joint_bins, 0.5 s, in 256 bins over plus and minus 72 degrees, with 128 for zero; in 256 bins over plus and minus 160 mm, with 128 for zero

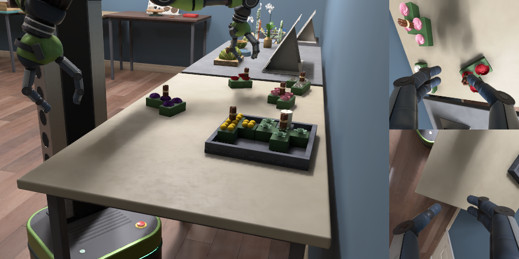R joints 11 10 89 -24 -102 -81, 523 -317 177, 13 24 -96, 40 87 28, 49, tips 0 -33 145, 12 32 147, -12 32 147. L joints 64 3 91 -16 -106 -51, 269 593 139, 33 11 -94, -90 -25 -35, 48, tips 0 33 146, 12 -32 146, -12 -32 146. Torso joints 816. Base. Camera 1327 -655 435, -69 63 -36, 67 74 3

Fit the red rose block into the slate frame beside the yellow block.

128 128 128 128 128 128 99 128 128 128 128 128 128 128 128 128 135 133 117 127 137 116 99 128 128 128 128 128 128 128 128 128 128 128 128 128
